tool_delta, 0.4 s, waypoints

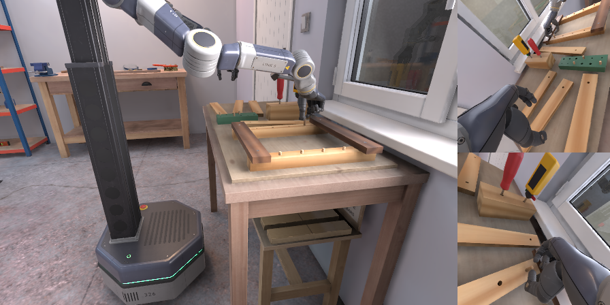R 282 240 873, 4 100 5, 63 -6 77, 8, tips 18 31 106, 18 63 108, 6 43 74, -10 40 65, -21 39 59. L -13 127 1331, 0 100 0, -90 0 44, 60, tips 15 -9 125, 23 -84 126, 6 -84 125, -10 -40 66, -22 -39 59. Base. Camera 1065, -1 39 92, 100 2 0

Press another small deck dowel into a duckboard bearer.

R499479506500500500500t500499500i500500500m500500500r500500501l500500500 L500500500500500500501t500500500i500500500m500500500r500500500l500500500 B500500500
